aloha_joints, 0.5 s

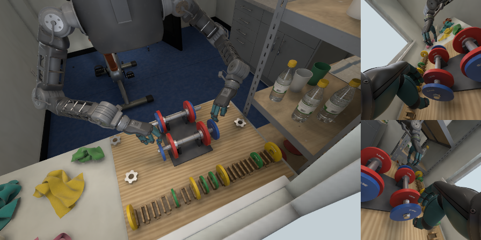R joints 17 36 -43 115 48 -49 -24, 454 -37 161, 24 17 -96, 36 90 25, 42, tips 15 18 124, 24 75 125, 6 75 125, -10 40 64. L joints -18 45 6 117 79 -54 -55, 435 288 165, 26 -14 -96, -50 83 -25, 42, tips 15 -18 124, 24 -75 125, 6 -75 125, -10 -40 65. Torso joints 487. Base. Camera 888 -11 788, -62 16 -77, 32 94 -7
[-0.315, 0.786, 0.104, 2.049, 1.373, -0.941, -0.962, 0.44, 0.015, -0.018, 0.124, 0.024, -0.075, 0.125, 0.006, -0.075, 0.125, -0.010, -0.040, 0.065, 0.297, 0.633, -0.746, 2.015, 0.845, -0.857, -0.410, 0.44, 0.015, 0.018, 0.124, 0.024, 0.075, 0.125, 0.006, 0.075, 0.125, -0.010, 0.040, 0.064, 0.487, 0.000, 0.000, 0.000]

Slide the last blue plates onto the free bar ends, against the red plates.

[-0.335, 0.490, 0.138, 2.099, 0.681, -1.016, 0.027, 0.44, 0.015, -0.018, 0.124, 0.024, -0.075, 0.125, 0.006, -0.075, 0.125, -0.010, -0.040, 0.066, 0.020, 0.318, -0.528, 2.016, 0.193, -1.104, 0.401, 0.44, 0.015, 0.018, 0.124, 0.024, 0.075, 0.125, 0.006, 0.075, 0.125, -0.010, 0.040, 0.065, 0.487, 0.000, 0.000, 0.000]
